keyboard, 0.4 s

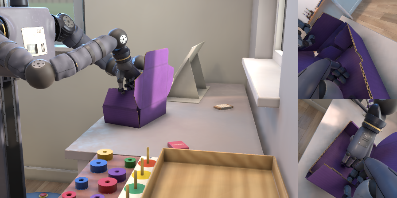R -91 320 1373, -7 94 -33, 46 32 83, 0, tips 17 38 106, 19 52 109, 7 45 63, -10 43 56, -22 41 51. L -45 419 1481, 18 98 -7, 28 2 96, 39, tips 13 -24 123, 19 -81 125, 4 -74 125, -13 -76 122, -27 -78 109. Base. Camera 436, 0 24 97, 100 0 0

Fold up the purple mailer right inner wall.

R> a18 f7 s33 i7 l3 index 0 -1 -2 L> x2
